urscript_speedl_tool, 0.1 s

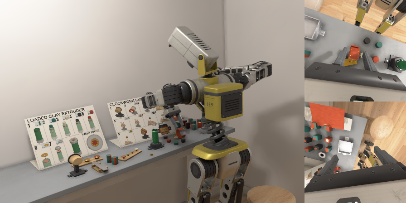R 407 450 1994, 0 100 0, 89 0 -46, 110. L 131 558 1912, 39 82 -41, -73 0 -68, 47. Base. Camera 645, -2 20 98, 100 8 0

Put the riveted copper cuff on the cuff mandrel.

speedl(in_tool([0.000, 0.000, 0.000, 0.00, 0.00, 0.00]), a=5) # right
rq_move(0) # right
speedl(in_tool([-0.033, 0.003, 0.050, 0.00, 0.00, 0.00]), a=5) # left
rq_move(147) # left
set_base([0.000, 0.000, 0.00])
